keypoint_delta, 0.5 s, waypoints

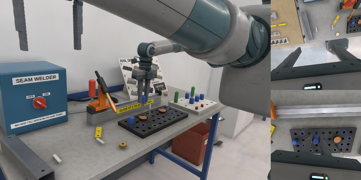R 60 336 958, 1 100 0, 82 -1 57, 28. L -213 45 519, 0 100 0, 71 0 71, 128. Base. Camera 444, 2 28 96, 100 -6 0

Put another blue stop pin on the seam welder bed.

R448542444521499515476500485 L500500500 B500500500
